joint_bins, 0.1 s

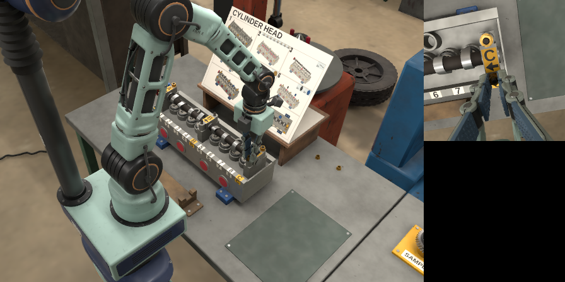R joints -2 14 -8 127 2 39 166, 393 -37 213, 0 -1 -100, 11 -99 1, 13. Torso joints 427. Base. Camera -250 -600 1120, 46 53 -71, 75 -66 0

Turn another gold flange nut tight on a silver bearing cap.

128 129 128 127 129 129 129 52 128 128 128 128
